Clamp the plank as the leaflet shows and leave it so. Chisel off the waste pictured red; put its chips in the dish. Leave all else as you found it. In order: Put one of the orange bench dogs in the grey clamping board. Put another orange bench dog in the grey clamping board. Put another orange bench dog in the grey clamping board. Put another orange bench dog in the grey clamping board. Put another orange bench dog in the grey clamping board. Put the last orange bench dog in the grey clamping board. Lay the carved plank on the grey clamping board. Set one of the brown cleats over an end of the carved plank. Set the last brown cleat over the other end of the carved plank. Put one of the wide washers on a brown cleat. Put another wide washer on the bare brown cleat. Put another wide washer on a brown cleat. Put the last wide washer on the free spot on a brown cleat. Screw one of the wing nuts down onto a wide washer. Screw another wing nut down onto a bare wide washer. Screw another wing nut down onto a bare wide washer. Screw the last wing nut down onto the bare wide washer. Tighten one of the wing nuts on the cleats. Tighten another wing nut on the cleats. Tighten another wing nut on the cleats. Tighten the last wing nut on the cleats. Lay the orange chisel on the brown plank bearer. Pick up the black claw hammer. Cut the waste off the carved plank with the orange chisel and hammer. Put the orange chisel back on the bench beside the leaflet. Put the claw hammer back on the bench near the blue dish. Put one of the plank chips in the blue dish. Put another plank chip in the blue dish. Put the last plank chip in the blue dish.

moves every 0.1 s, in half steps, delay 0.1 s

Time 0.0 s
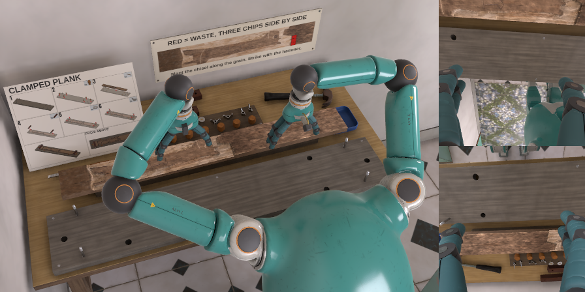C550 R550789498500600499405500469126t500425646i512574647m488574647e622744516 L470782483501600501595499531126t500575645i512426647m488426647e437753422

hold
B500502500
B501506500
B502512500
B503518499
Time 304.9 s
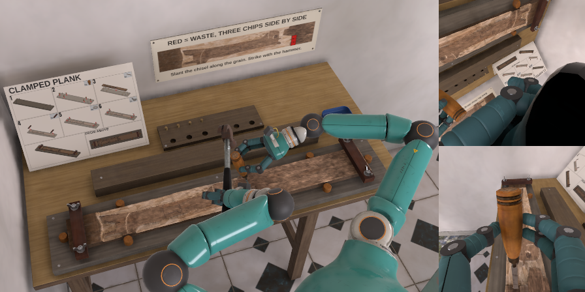C550 R511796478412538470469502595024t500478645i512519646m488520646e635768480 L488772436433555549427439469000t500503639i512533561m488532560e467739363

L473428489534492496500
L477436491531492497500m500455460
R502500501 L483450493524494497500e498486474
L503514502500500500500m500457460e505498503
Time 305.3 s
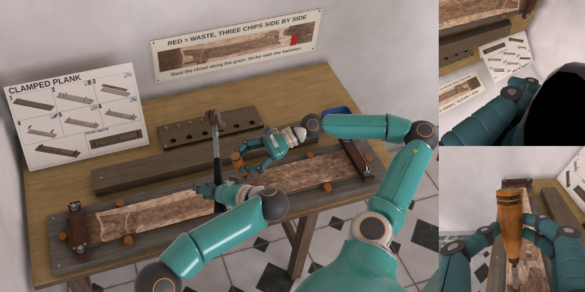C550 R511796478413538470469502595024t500478645i512519646m488520646e635768480 L483759434431546556428448454000t500503639i512533561m488532559e464736355

L548654518450516502500m500458458e519538576
L560696522432522504500i500476462m500455461e523556598
L514544505482506502500m500457461e505512521
L466376486543488498500m500457460e484464438
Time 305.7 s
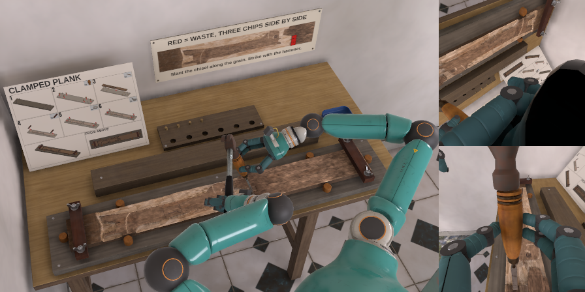C550 R511796479412538470469502595024t500478645i512520646m488520646e635768480 L490783438434559546427435477000t500503639i512533561m488532559e468742367

L454336476559484494500m500455461e480458419
L464376482548488494500m500456460e486472439
L481438497527494496500m500457461
L494482501510498500500m500458458
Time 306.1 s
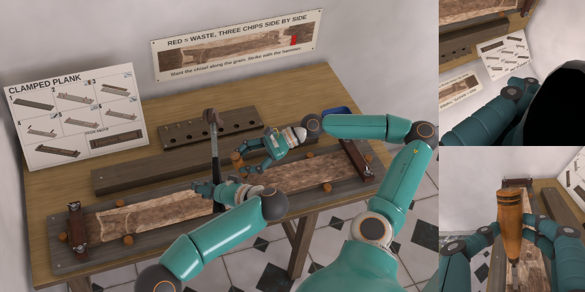C550 R511796478413538470469502595024t500478645i512519646m488520646e635768480 L482757434431545556428448453000t500503639i512533561m488532559e464736354

Lm500455461
L501496498m500457461
L518544505486504500500m500457460
L556668521444518501500m500455461e519544583
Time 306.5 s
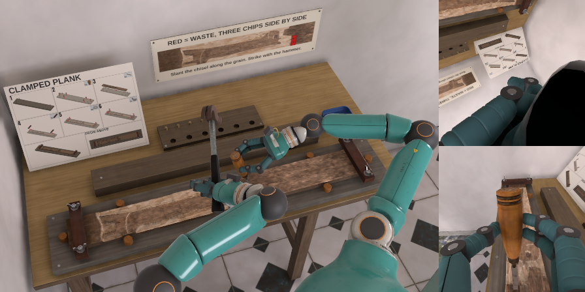C550 R511796478413538470469502595024t500478645i512519646m488520646e635768480 L483761435431547554429446456000t500503639i512533561m488532559e465736356

L561700524433522503500m500456460e522556595
L513544506486506500500m500457461e505512518
L465376488542488495500m500458459e482464437
L452336477557484495500m500455461e479458420
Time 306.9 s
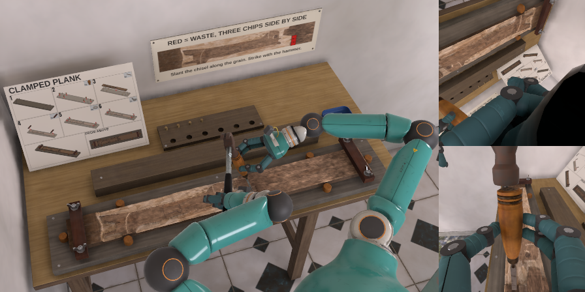C550 R511796478413538470469502595024t500478644i512520646m488520646e635768480 L487773437433555550427439468000t500503639i512533561m488532559e466739362

L465382484545488494500m500457461e486474442
R501502503 L482442498526494498500m500457460
Lm500455461
Lm500456460
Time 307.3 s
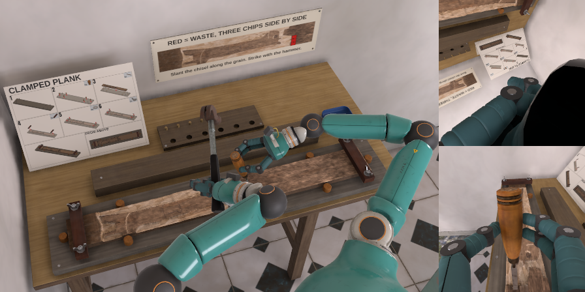C550 R511796478412538470469502595024t500478644i512520646m488520646e635768480 L482758435431546556428448453000t500503639i512533561m488532559e465736355

L502494497m500457461
L518544502488504499500m500458459
L555668518447518500500m500455461e515544581
L562700523433522503500m500457461e521556597
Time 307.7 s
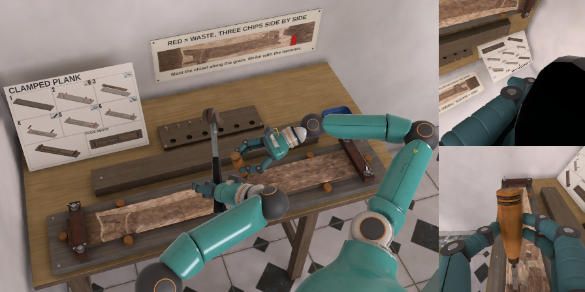C550 R511796477413539470469501595024t500478644i512520646m488520646e635768480 L487773436433554551427441467000t500503639i512533561m488532559e466740362

R501502503 L514546505484504502500m500458460e504512519
L465376488542486495500m500455461e484464438
L452338477558484493500m500456460e477458419
L462380484547488495500m500457461e484472438
